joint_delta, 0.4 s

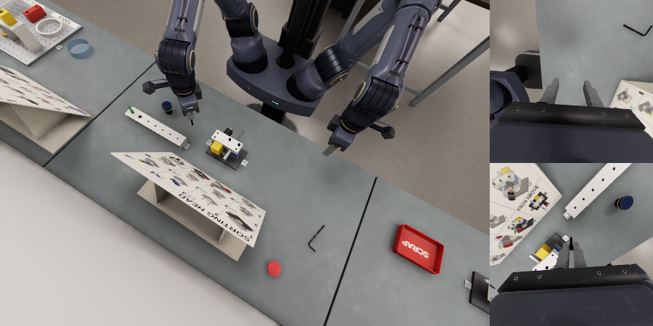R joints -18 36 0 73 -20 77 -119, 534 -118 1030, 0 0 -100, -62 -79 0, 8. L joints -28 8 -37 97 -16 74 86, 403 319 1057, 0 0 -100, 100 0 0, 48. Torso joints 495. Base. Camera 838 204 1648, -37 -13 -92, -50 86 9

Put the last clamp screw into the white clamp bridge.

R476518587497465524178492 L500500500501500499500499 B500500500
